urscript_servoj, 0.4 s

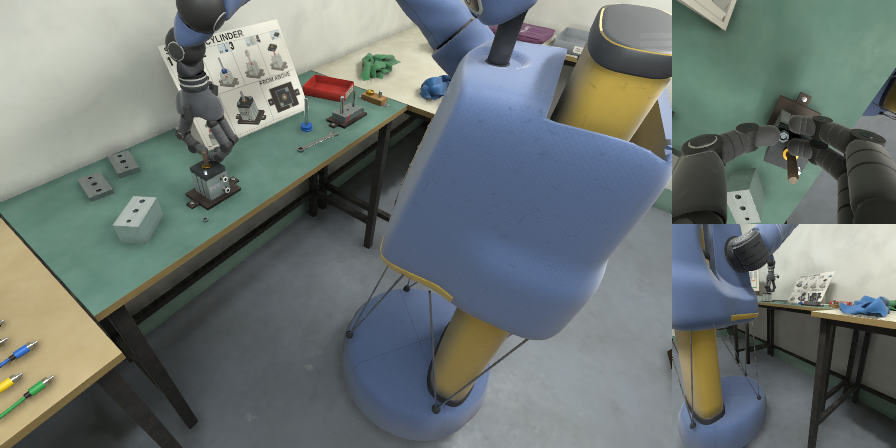R joints 131 -1 -114 102 -56 34 2, 633 214 893, 1 1 -100, -97 -22 -1, 8, tips 0 -16 159, 15 14 160, -15 15 160. Torso joints 444. Base. Camera -19 752 1420, 33 -64 -69, -87 -49 4
servoj([2.2857, -0.0224, -1.9935, 1.7743, -0.9823, 0.6021, 0.0320])
rq_move(241)
set_thumb([0.000, -0.016, 0.159])
set_index([0.015, 0.014, 0.160])
set_middle([-0.015, 0.015, 0.160])
set_torso([0.444])
set_base([0.000, 0.000, 0.0000])

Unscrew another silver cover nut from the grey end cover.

servoj([2.2653, -0.0199, -1.9682, 1.7697, -1.0259, 0.5902, 0.2713])
rq_move(251)
set_thumb([0.000, -0.014, 0.158])
set_index([0.015, 0.007, 0.160])
set_middle([-0.015, 0.012, 0.159])
set_base([0.000, 0.000, -0.0001])
